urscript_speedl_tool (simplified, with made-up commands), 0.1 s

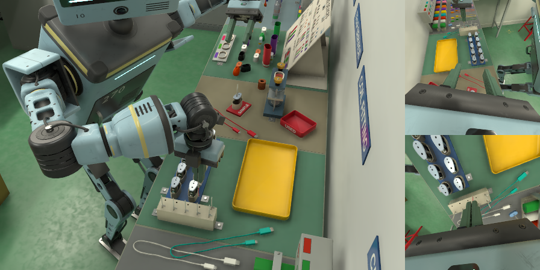R -10 773 690, 0 100 0, 93 0 -38, 1. L 106 628 1131, -29 61 -74, -84 20 50, 50. Base. Camera 1720, 0 67 74, 100 0 0

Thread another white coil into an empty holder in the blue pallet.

right: speedl(in_tool([0.144, -0.103, -0.008, 0.03, -0.03, 1.21]), a=5)
right: rq_move(255)
left: speedl(in_tool([0.000, 0.000, 0.000, 0.00, 0.00, 0.00]), a=5)
left: rq_move(139)
set_base([0.000, 0.000, 0.00])
